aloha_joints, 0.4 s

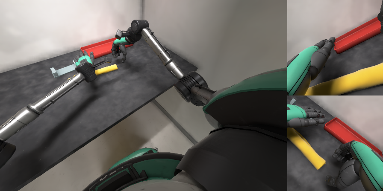R joints 51 25 -22 79 49 -75 -2, 640 -175 927, -2 19 -98, 92 38 5, 50, tips 15 15 124, 21 79 126, 4 79 125, -13 80 122, -28 82 110. L joints 64 14 -73 76 -1 -60 88, 672 -20 882, 45 -15 -88, -89 -17 -43, 30, tips 55 -104 74, 27 -144 97, 4 -154 102, -18 -145 97, -40 -123 85. Torso joints 256. Base. Camera 116 -37 1298, 49 -31 -82, -47 -88 5
[1.120, 0.253, -1.283, 1.331, -0.024, -1.050, 1.532, 0.31, 0.055, -0.104, 0.074, 0.027, -0.144, 0.097, 0.004, -0.154, 0.102, -0.018, -0.145, 0.097, -0.040, -0.123, 0.085, 0.884, 0.429, -0.379, 1.381, 0.848, -1.305, -0.034, 0.52, 0.015, 0.015, 0.124, 0.021, 0.079, 0.126, 0.004, 0.079, 0.125, -0.013, 0.080, 0.122, -0.028, 0.082, 0.110, 0.256, 0.000, 0.000, 0.000]

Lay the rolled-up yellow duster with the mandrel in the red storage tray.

[1.211, 0.452, -1.219, 1.462, 0.506, -1.038, 1.139, 0.31, 0.056, -0.104, 0.075, 0.027, -0.144, 0.097, 0.004, -0.154, 0.102, -0.017, -0.145, 0.098, -0.040, -0.123, 0.085, 0.938, 0.319, -0.451, 1.298, 0.765, -1.260, 0.022, 0.52, 0.015, 0.015, 0.124, 0.021, 0.079, 0.126, 0.004, 0.079, 0.125, -0.013, 0.080, 0.122, -0.027, 0.082, 0.109, 0.256, 0.000, 0.000, 0.000]
